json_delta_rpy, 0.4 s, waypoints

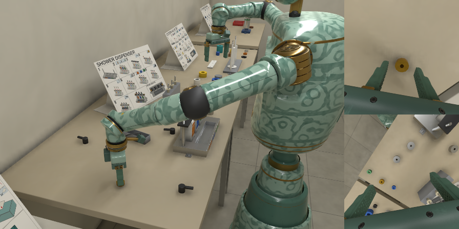R 363 -328 275, 1 1 -100, 64 77 1, 110. L 558 399 37, 0 -1 -100, -48 88 -1, 53. Base. Camera 124 1206 730, 26 -86 -45, -96 -29 0

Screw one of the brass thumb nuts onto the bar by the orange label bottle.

{"left": {"position": {"x": -1.1, "y": 0.2, "z": -22.9}}, "base": {"forward": -0.1, "left": -0.1, "turn_left": 0.0}}
